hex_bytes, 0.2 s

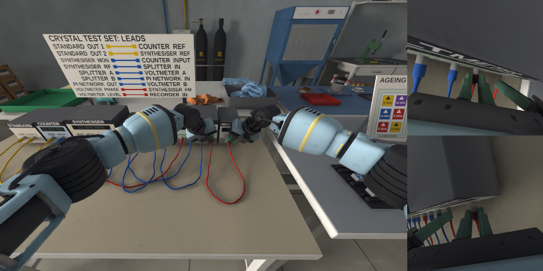R 117 399 499, -44 81 38, 88 47 0, 14. L 32 396 504, 43 81 41, 88 -47 0, 13. Base. Head 0 37. Camera 443, 0 59 80, 100 0 0

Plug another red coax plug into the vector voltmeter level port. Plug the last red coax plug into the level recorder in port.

800800800800800800FFF7B47FB7C4800800800FFF8077FF7FF800800
